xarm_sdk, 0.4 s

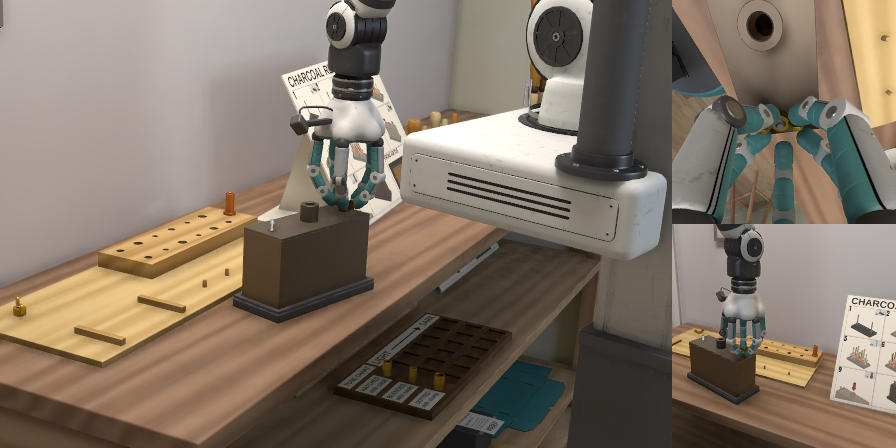R 459 -70 139, 0 0 -100, 45 -89 0, 24, tips 0 -20 147, 19 -6 147, 12 16 147, -12 16 146, -19 -7 147. Base. Camera -531 1188 580, 60 -75 -29, -77 -64 6
arm.set_servo_cartesian([459.4, -69.5, 139.0, -180.0, 0.1, 26.9])
arm.set_gripper_position(128)
arm.move_thumb(0.0, -19.7, 146.6)
arm.move_index(19.0, -6.1, 146.8)
arm.move_middle(11.6, 16.2, 146.7)
arm.move_ring(-12.0, 16.2, 146.3)
arm.move_little(-18.6, -6.8, 146.9)
base.move(0.0, 0.0, 0.0)

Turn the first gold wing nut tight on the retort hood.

arm.set_servo_cartesian([454.9, -69.4, 138.5, -179.8, -0.3, -21.4])
arm.set_gripper_position(129)
arm.move_thumb(0.0, -19.9, 146.9)
arm.move_index(17.3, -5.1, 146.0)
arm.move_middle(11.6, 16.0, 146.7)
arm.move_ring(-12.3, 15.4, 146.4)
arm.move_little(-18.7, -7.9, 146.0)
base.move(0.0, -0.1, 0.0)
